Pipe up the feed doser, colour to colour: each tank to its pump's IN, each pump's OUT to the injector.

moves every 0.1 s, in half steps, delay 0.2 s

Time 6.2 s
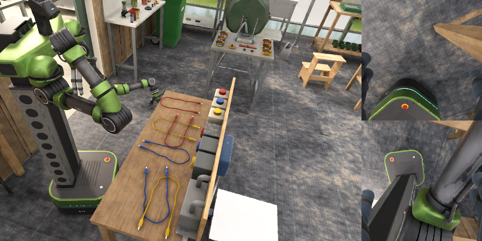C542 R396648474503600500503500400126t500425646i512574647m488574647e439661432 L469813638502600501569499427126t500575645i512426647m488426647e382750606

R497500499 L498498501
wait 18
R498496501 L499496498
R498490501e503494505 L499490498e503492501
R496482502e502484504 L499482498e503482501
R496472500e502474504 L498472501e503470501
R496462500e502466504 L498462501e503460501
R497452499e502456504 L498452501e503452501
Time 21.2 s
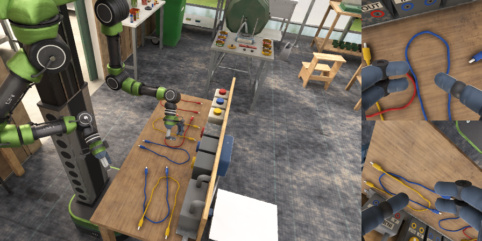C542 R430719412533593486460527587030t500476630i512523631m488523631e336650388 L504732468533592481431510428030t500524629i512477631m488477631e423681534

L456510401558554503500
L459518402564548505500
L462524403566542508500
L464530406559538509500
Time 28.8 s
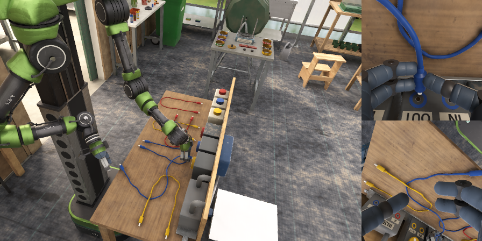C542 R430719412533593486460527587030t500476630i512523631m488523631e336650388 L525753458523597491534500594006t500510626i512488631m488486631e450673506

L509498500
L511498499
L510498497
L510498497
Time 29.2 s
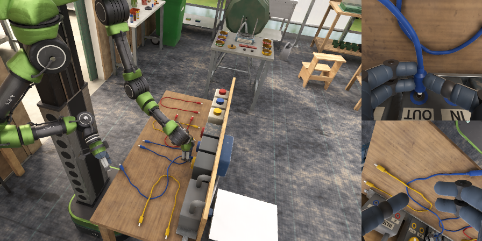C542 R430719412533593486460527587030t500476630i512523631m488523631e336650388 L527752458523597491535500594006t500510626i512488631m488486631e451672505

L509498500
L511498499
L511498499
L512496498t500488493i500514492m500515491
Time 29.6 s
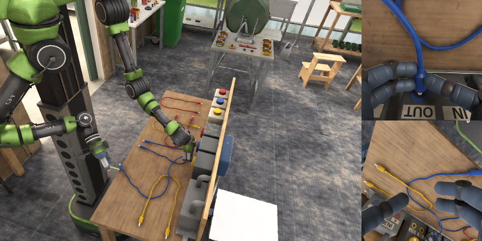C542 R430719412533593486460527587030t500476630i512523631m488523631e336650388 L529752457523597491535500594006t500510626i512488631m488486631e453671504

L515496499t500486491i500516491m500517490
L517496498t500484489i500517489m500519488
L517496498t500483488i500518489
L517494498i500518488
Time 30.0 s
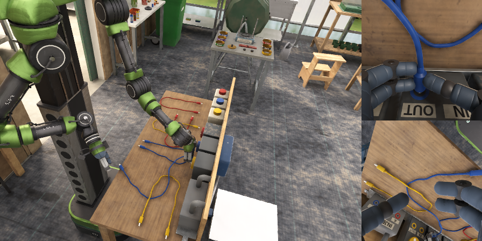C542 R430719412533593486460527587030t500476630i512523631m488523631e336650388 L530752457523597491535500594006t500509625i512488631m488486632e454670503

L520494496
L522494495
L526492493
L528492494
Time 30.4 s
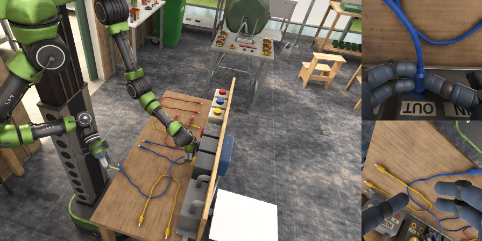C542 R430719412533593486460527587030t500476630i512523631m488523631e336650388 L531752456522597492535500594005t500509625i512488631m488486632e455670502

L530492493
hold
hold
hold
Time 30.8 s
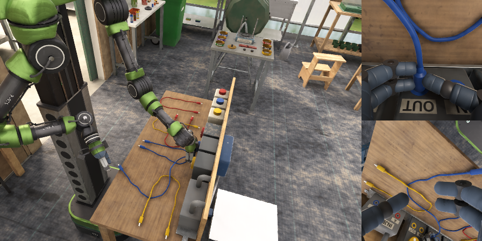C542 R430719412533593486460527587030t500476630i512523631m488523631e336650388 L532752456522597492535500594005t500509625i512487631m488486632e456669501

hold
R513504495502506499500 L507494501
R525508487504514498500 L495498503t500484489i500518489
R541514476508528498500 L493498504t500491494i500512492m500513491
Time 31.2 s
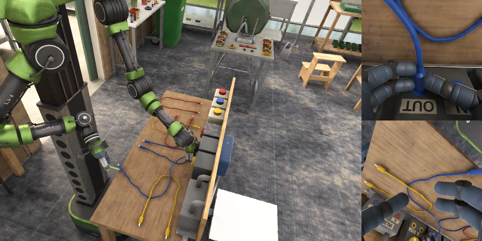C542 R430719412533593486460527587030t500476630i512523631m488523631e335650390 L532752456522597492535500594005t500509625i512487631m488486632e456669502

R553516467509540495500 L496498505t500504500i500499497m500501496
R562518458512552493500 L497498504t500514504i500491500m500492499
R568520450515564490500 L497496504t500515504i500489500m500491499
R573522445520574487500 Lt500512504i500490501m500491501
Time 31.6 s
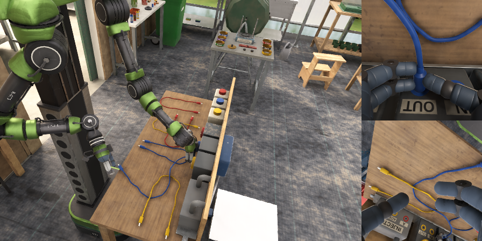C542 R437721407532593485475524594030t500476630i512523631m488523631e333658416 L532752456523597491535500594009t500511625i512486630m488485630e455670503

R574524447524580485500 L498496501t500505501i500496500m500496500
R572522448526580484500 L495492503t500501500m500499500
R569522452525580482500 L481478508
R566520454525582482500 L463462515497500499500
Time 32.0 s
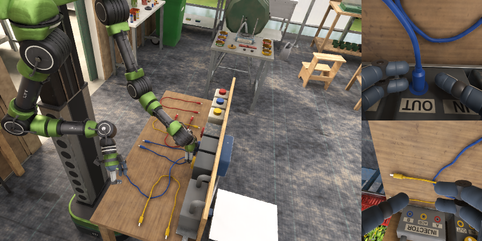C542 R449725398532593483518512598030t500476630i512523631m488523631e351671431 L531752456523597491535500594032t500525629i512476631m488476630e455670503

R562520455525582482500 L439446526494500497500
R562518455525582482500 L420438536489502492500
R562520455525580482500 L403440552482502487500
R565522456525580482500 L393446566478502484500
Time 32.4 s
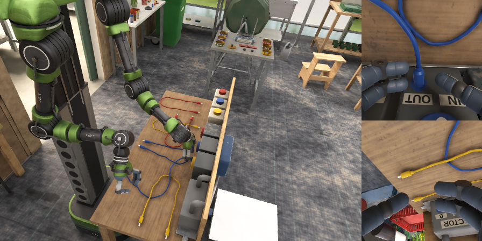C542 R461729390533592481561494579030t500476630i512523631m488523631e371678433 L525745459524596489535502594031t500525629i512477630m488477630e445676512

R567524455522582482500 L388458578480502488500
R570526453518582483500 L387468585485502492500
R574528452515584485500 L388478592
R577534450513584486500 L389486593498500501500
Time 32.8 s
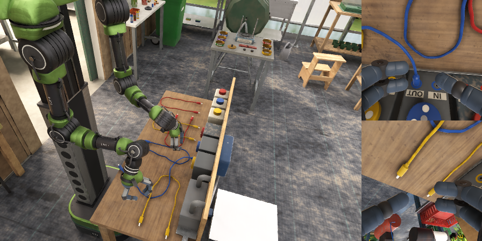C542 R472733382534592478589477540030t500476630i512523631m488523631e390681429 L508737469531593478537509593031t500525629i512477630m488477630e425681532

R583540447509584486500 L389490593505500504500
R583542447507576487500 L392492594507500505500
R572540452503558489500 L395494592505500504500
R555532464502538492500 L403494586
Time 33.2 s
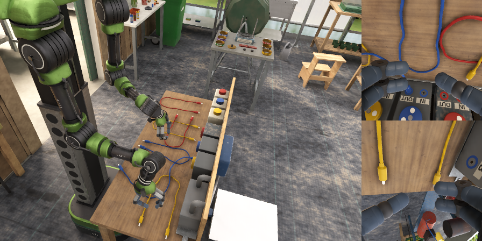C542 R487741372527591468594467487030t500476630i512523631m488523631e409680421 L487734486530593478537510592031t500525629i512477630m488477630e411679551

R533518480 L420496570
R514506492501508497500 L441496552
L466498530
hold
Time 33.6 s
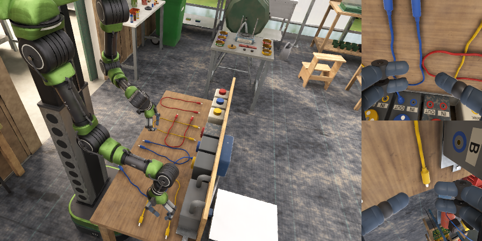C542 R495745367524590465589465472030t500476630i512523631m488523631e418677417 L473734499529593479536510593031t500525629i512477630m488477630e402673566

hold
hold
hold
hold
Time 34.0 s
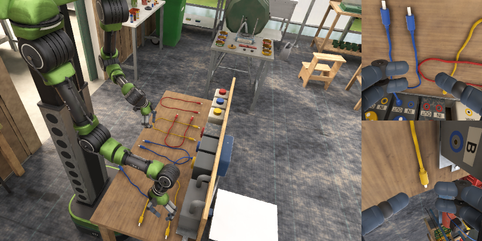C542 R495745367525590465589465471030t500476630i512523631m488523631e419677417 L471734501529593479537510593031t500525629i512477630m488477630e402672568

hold
R496498502
R495498503 L496500500
hold
hold
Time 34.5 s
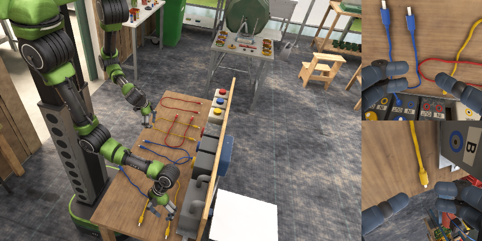C542 R495745367525590465589465471030t500476630i512523631m488523631e418677417 L471734501529593479537510593031t500525629i512477630m488477630e402672568

R497498499
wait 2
R503512485500502500500t500503500i500498500m500498500
R507528471499506498500t500503499
R514548463t500509496i500494498m500494498
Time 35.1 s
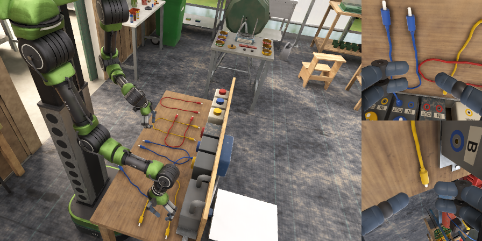C542 R494745367525590465589465471030t500476630i512523631m488523631e418677417 L471734500529593479537510593031t500525629i512477630m488477630e402672568

R521562464499504498500t500503499i500498500m500498500
R523566474500502500500t500507497i500495498m500495498
R522562482t500497502i500501501m500501501
R516548492i500501501m500501501
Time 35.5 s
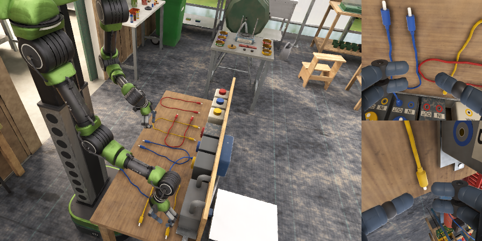C542 R497753361524590464588464469020t500482628i512519630m488519630e425674412 L471734500529593479536510593031t500525629i512477630m488477630e402672568

R512534496t500501502i500497501m500497501
R504522500t500504501
R500516500i500495500m500495500
R500514500t500504501i500495500m500495500
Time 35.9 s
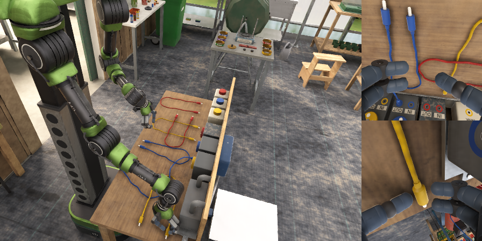C542 R500762359524590464588464468018t500482629i512517630m488517630e431671409 L471734500529593479536510593031t500525629i512477630m488477630e402672568

R500516500t500499501i500495500m500500501
R498518501i500499500m500499499
R498520501t500506497i500494496m500492496
Rt500513492i500487492m500485492
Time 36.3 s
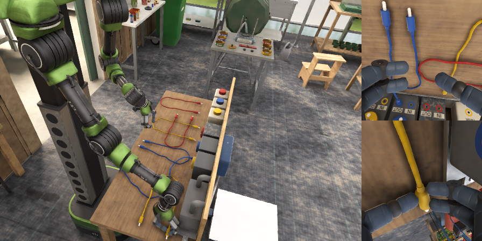C542 R501763359524590463588464469010t500488627i512514631m488516631e433670409 L471734501529593479537510593031t500525629i512477630m488477630e402672568

Rt500517488i500483489m500480488
R496514500t500515491
Rt500512494i500482490
Rt500514492i500483491m500481490
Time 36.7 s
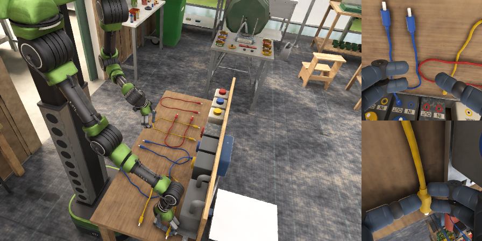C542 R501764359524590464588464469006t500492623i512514629m488516630e433670409 L471734501529593479537510593031t500525629i512477630m488477630e402672568

hold
hold
R490486503
R484456504500498500500
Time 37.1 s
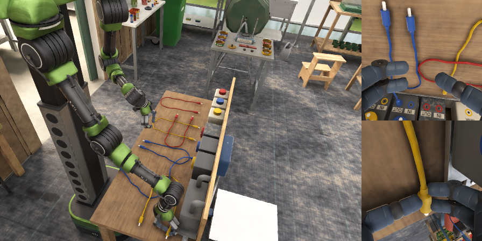C542 R501764359524590463588463469006t500492623i512514629m488516630e433670408 L471734501529593479537510593031t500525629i512477630m488477630e402672568

R472416503499486503500
R460380506500470504500t500512492i500485491m500484491
R450364517501454506500t500512493
R452360533498442505500t500514491i500484490m500483490
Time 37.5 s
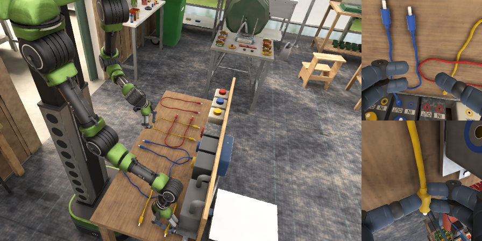C542 R498753360526590466590465475006t500491624i512513631m488515631e424675412 L471734500529593479536510593031t500525629i512477630m488477630e402672568

R466380564496432505500t500515489i500482489m500481489
R485406594494426506500
R502442623490422507500
R513472638487420509500t500516489
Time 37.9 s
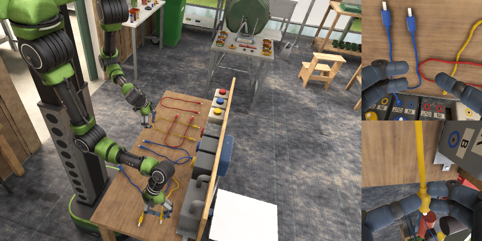C542 R492733369534591475594467510006t500491625i512513631m488515631e411679420 L471734500529593479537510593031t500525629i512477630m488477630e402672568

R518498644485418510500
R523516644483418511500
R531532640482420514500t500515490i500483489m500482489
R540546635482422517500t500512493i500486491m500485491
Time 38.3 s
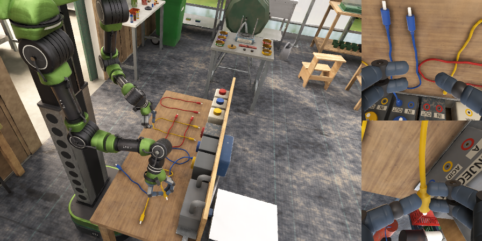C542 R495730392538591484581475554006t500491625i512513631m488515631e403681426 L471734500529593479536510593031t500525629i512477630m488477630e402672568

R552560627482426521500t500510494i500487492m500486492
R559570618484430525500t500512494m500485492
R566576607485438524500t500513492i500485491m500484491
R569576595488448520500t500515489i500483489m500482489
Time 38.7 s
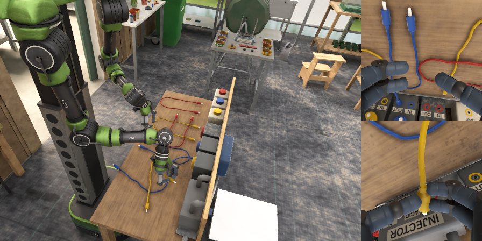C542 R505741417531595490548493588006t500491625i512513631m488515631e408680429 L471734500529593479536510593031t500525629i512477630m488477630e402672568

R564564570493464513500t500516488i500482488m500481488
R555548543498478508500
R535528522
hold
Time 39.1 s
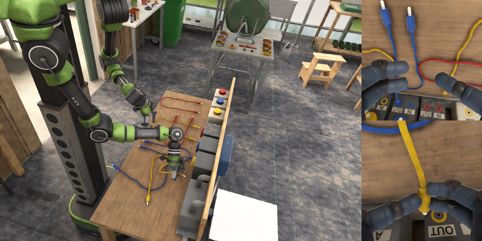C542 R514751427525596492530501596005t500491625i512513631m488515631e423676433 L471734501529593479536510593031t500525629i512477630m488477630e402672568

Rt500515490i500483490m500482489
Rt500512493i500486492m500485491
Rt500511494i500487492m500486492
hold
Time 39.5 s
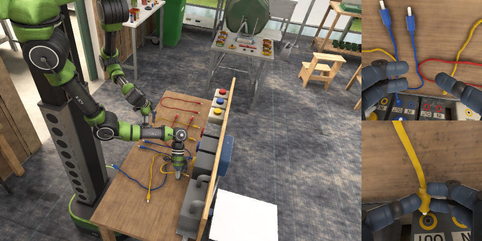C542 R517753429525597492528500596006t500491625i512513631m488515631e426675434 L471734501529593479537510593031t500525629i512477630m488477630e402672568

hold
hold
R499500498
R501500497
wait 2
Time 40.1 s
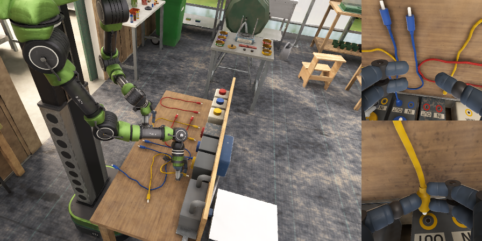C542 R517753429525597493528500596006t500491625i512513631m488515631e426675434 L471734501529593479536510593031t500525629i512477630m488477630e402672568

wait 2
R500496500500498500500
R503494501501496502500
R505494502501494502500
R508494502502496504500
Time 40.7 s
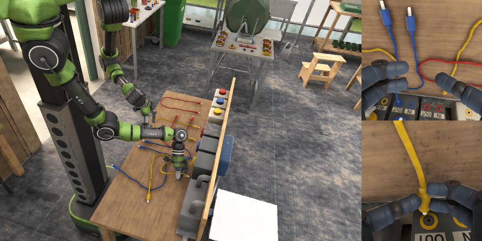C542 R517753428525597493527500596006t500491625i512513631m488515631e427675434 L471734501529593479537510593031t500525629i512477630m488477630e402672568

R507494501501496502500
R509494500501498502500
R508498498
R510498497
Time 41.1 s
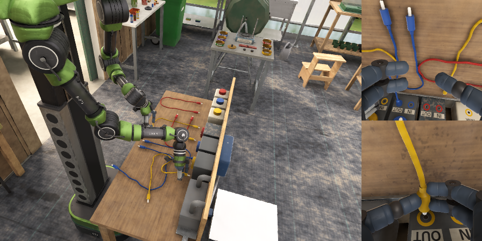C542 R519752429523597494525500597006t500491625i512513631m488515631e428674434 L471734501529593479537510593031t500525629i512477630m488477630e402672568

R509498495
R510498497
R510498497
R510498497
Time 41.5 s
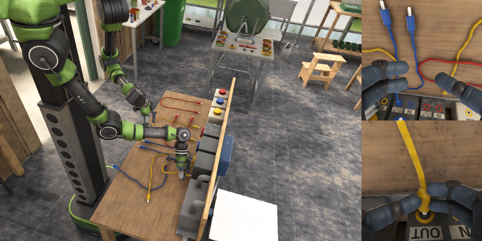C542 R521752428523597494524500597006t500491625i512513631m488515631e430673434 L471734501529593479537510593031t500525629i512477630m488477630e402672568

R509498495
R512496496t500513492i500485491m500484491
R515496494t500515490i500484489m500482489
R517496493t500517488i500482488m500481488
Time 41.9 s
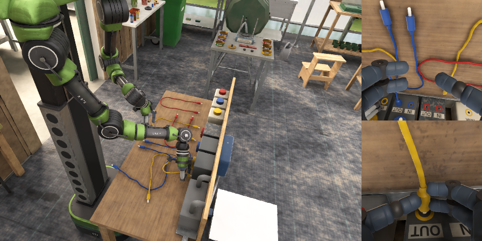C542 R522752428523597494524500597006t500491625i512513631m488515631e432673434 L471734501529593479537510593031t500525629i512477630m488477630e402672568

R517496493
R518494495
R521494493
R523494492
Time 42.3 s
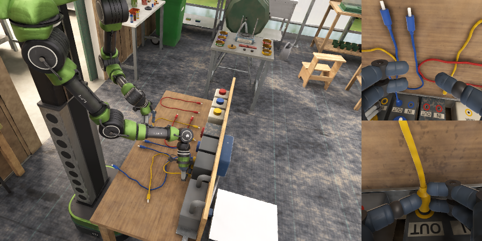C542 R523752428522597494524500597005t500491625i512513631m488515631e434672435 L471734501529593479537510593031t500525629i512477630m488477630e402672568

R528492492
R529492491
hold
hold
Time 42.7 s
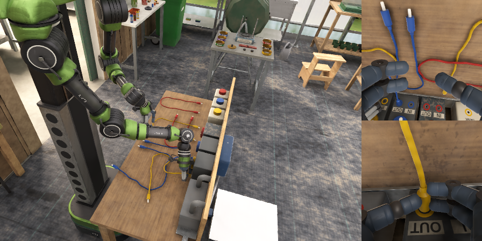C542 R524752427522597494524500597006t500491625i512513631m488515632e435671435 L470733501529593479537510593031t500525629i512477630m488477630e402672568

hold
hold
hold
R508496498
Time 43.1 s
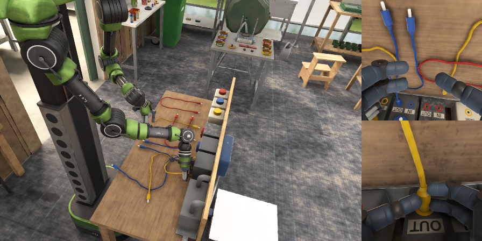C542 R524752427522597494524500597006t500492625i512513631m488515632e435671435 L470733501529593479537510593031t500525629i512477630m488477630e402672568

R494498501t500516489
Rt500510493i500488492m500487491
Rt500496501i500500497m500498496
Rt500486504i500509499m500507499
R496496500t500484505i500510500m500509500
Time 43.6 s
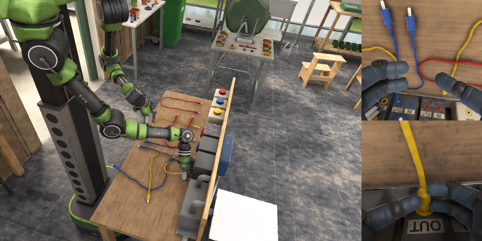C542 R524752427523597494524500597006t500491625i512513631m488515631e434672434 L471734500529593479536510593031t500525629i512477630m488477630e402672568

R496494500t500486504i500510501m500509501
R494492501t500495501i500504500m500504500
R484480504i500501500m500501500
R464466505502502499500
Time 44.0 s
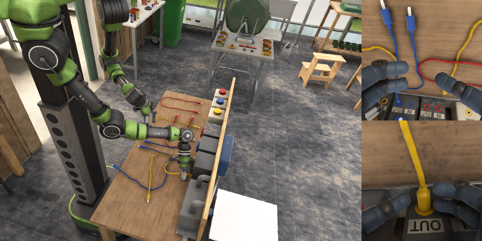C542 R524752427523597494525500597031t500475630i512523631m488523631e433672434 L471734501529593479537510593031t500525629i512477630m488477630e402672568

R436448507505518493500t500501500
R407438504509536484500
R396438496517554477500 L497498499
R392448485523564474500
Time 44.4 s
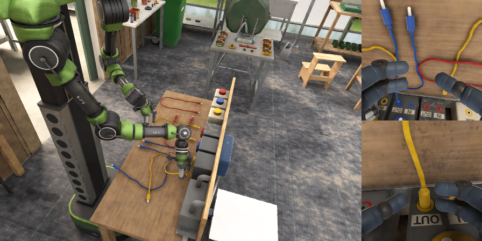C542 R517746428525597494530498596031t500476630i512523630m488523631e422677433 L471734501529593479537510593031t500525629i512477630m488477630e402672568

R400460470524570478500
R407472457526574484500
R413484447525574487500
R416494440521576489500
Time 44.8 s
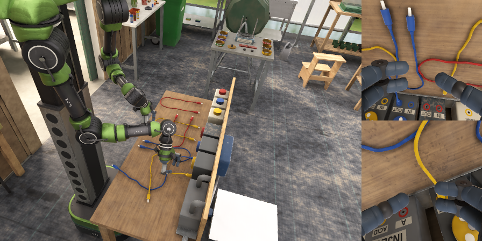C542 R500737426536593495560481578030t500476630i512523630m488523631e403681429 L471734501529593479537510593031t500525629i512477630m488477630e402672568

R414506437517576489500
R412518438510578490500
R413538442503576494500
R418554448500574500500
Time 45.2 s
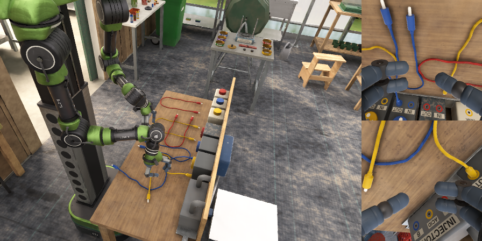C542 R486737415540591489585468542030t500476630i512523630m488523631e391681428 L471734500529593479537510593031t500525629i512477630m488477630e402672568

R434560458499558507500
R451554467500540509500
R472534481500522509500
R485516492
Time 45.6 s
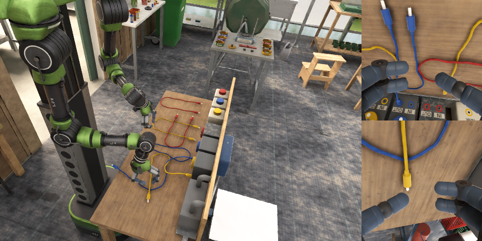C542 R473745407533591476594468505030t500476630i512523630m488523631e386681429 L471734500529593479537510593031t500525629i512477630m488477630e402672568

hold
R497500499500500500500
hold
hold
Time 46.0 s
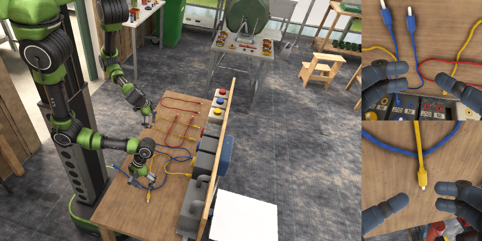C542 R471748405528592474596470499030t500476630i512523630m488523631e387681429 L471734500529593479537510593031t500525629i512477630m488477630e402672568

R507520492
R517540484
R522558482
R523564488
R517556493
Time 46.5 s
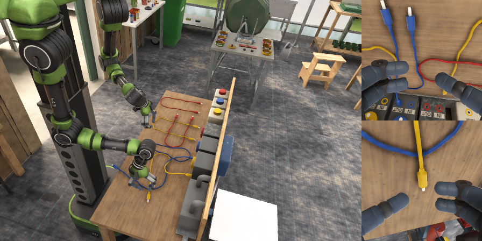C542 R472752403528592474595470499030t500476630i512523630m488523631e390681428 L471734500529593479537510593031t500525629i512477630m488477630e402672568

R511542499t500504500i500496500m500496500
R506526499500502500500t500505500i500495500m500495500
R503516501t500505500i500495500m500495500
R500512500t500504500i500495500m500495500
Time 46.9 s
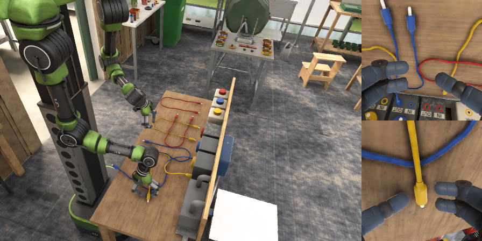C542 R475761402528592474596471499026t500478629i512521630m488522631e394681428 L471734500529593479537510593031t500525629i512477630m488477630e402672568

R500512500t500503501i500495500m500495500
R500514500t500503502i500495500m500495500
R500514500t500502502i500495500m500495500
Rt500500501i500498499m500497499
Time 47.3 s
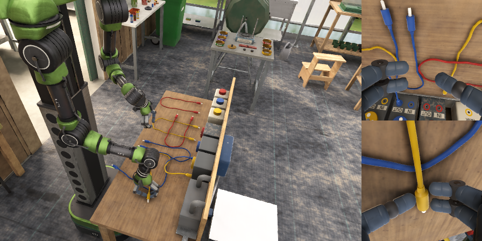C542 R475763402528592473596471498012t500486627i512516630m488516631e395681428 L471734501529593479537510593031t500525629i512477630m488477630e402672568

Rt500507496i500491495m500490495
Rt500514490i500485490m500484490
Rt500516489i500483490m500482489
Rm500481489
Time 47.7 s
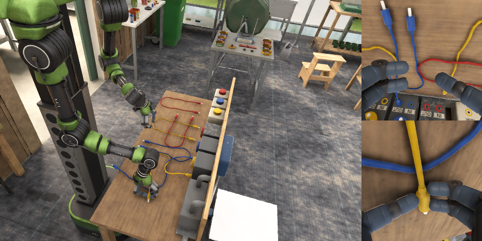C542 R475763402528592473596471499008t500489625i512514630m488515630e395681428 L471734501529593479537510593031t500525629i512477630m488477630e402672568

Rm500482490
hold
hold
R499480498500498500500
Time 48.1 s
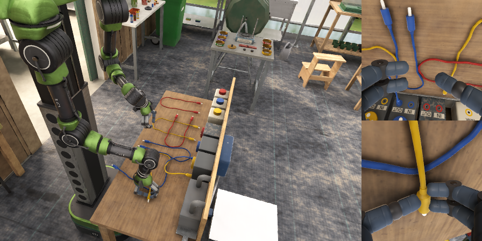C542 R476764402528592473595470499006t500491624i512513629m488514630e395681428 L471734501529593479537510593031t500525629i512477630m488477630e402672568

R500454496500494500500
R508430489497474504500
R517422484496452509500t500513493i500486492m500485491
R525426482495434512500t500510495i500488494m500487493
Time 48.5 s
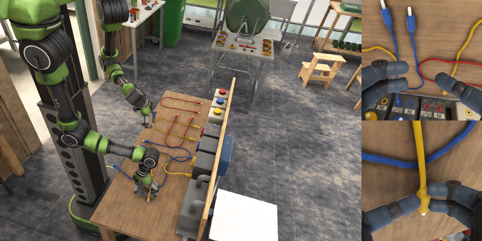C542 R476758401529592475596471503006t500490624i512513630m488514630e394681428 L471734500529593479537510593031t500525629i512477630m488477630e402672568

R534438482490428512500t500511494i500487493
R542454480488426511500t500513492i500485491m500484491
R549472481484424513500
R550488480482424514500t500511495i500488493m500487493
